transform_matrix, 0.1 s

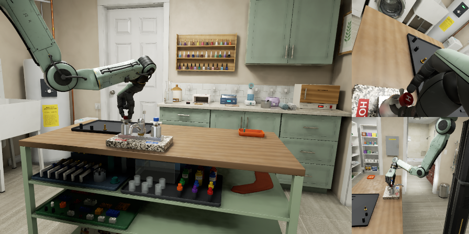R 533 -125 963, 1 1 -100, 28 96 1, 17, tips 19 31 149, 20 81 150, 8 53 89, -14 48 80. Base. Camera -340 -804 1143, 89 42 -17, 43 -90 2
matrix: -0.961 0.277 0.011 0.533 0.277 0.961 0.005 -0.125 -0.009 0.008 -1.000 0.963; gripper: 0.017; thumb: 0.019 0.031 0.149; index: 0.020 0.081 0.150; middle: 0.008 0.053 0.089; ring: -0.014 0.048 0.080
base: 0.000 0.000 0.000

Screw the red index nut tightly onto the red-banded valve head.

matrix: -0.964 0.268 0.004 0.532 0.268 0.964 0.005 -0.125 -0.003 0.006 -1.000 0.964; thumb: 0.019 0.030 0.149
